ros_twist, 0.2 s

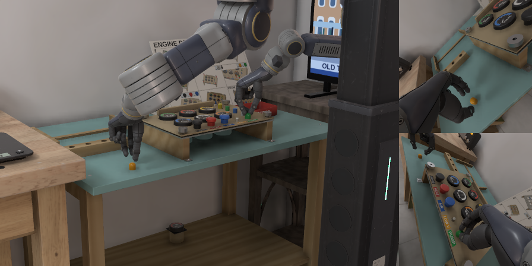R 387 -98 101, 3 1 -100, 77 64 2, 0, tips 15 39 124, 23 56 126, 6 50 122, -10 40 66, -21 39 59. L 375 316 45, 0 0 -100, -98 18 0, 30, tips 15 -24 125, 23 -70 126, 6 -69 125, -10 -40 66, -21 -39 59. Base. Camera -841 1024 500, 76 -58 -27, -60 -80 1

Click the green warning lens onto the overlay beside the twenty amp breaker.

right_twist: {linear: {x: -0.002, y: -0.001, z: -0.003}, angular: {x: 0.00, y: 0.00, z: 0.00}}
right_gripper: {position: 0.024}
right_thumb: {thumb_x: 0.000, thumb_y: -0.005, thumb_z: 0.002}
right_index: {index_x: 0.000, index_y: 0.000, index_z: 0.000}
right_middle: {middle_x: 0.000, middle_y: 0.017, middle_z: -0.001}
right_ring: {ring_x: 0.000, ring_y: 0.000, ring_z: 0.000}
right_little: {little_x: 0.000, little_y: 0.000, little_z: 0.000}
left_twist: {linear: {x: 0.000, y: 0.000, z: 0.000}, angular: {x: 0.00, y: 0.00, z: 0.00}}
left_gripper: {position: 0.030}
left_thumb: {thumb_x: 0.000, thumb_y: 0.000, thumb_z: 0.000}
left_index: {index_x: 0.000, index_y: 0.000, index_z: 0.000}
left_middle: {middle_x: 0.000, middle_y: 0.000, middle_z: 0.000}
left_ring: {ring_x: 0.000, ring_y: 0.000, ring_z: 0.000}
left_little: {little_x: 0.000, little_y: 0.000, little_z: 0.000}
cmd_vel: {linear: {x: 0.000, y: 0.000}, angular: {z: 0.00}}
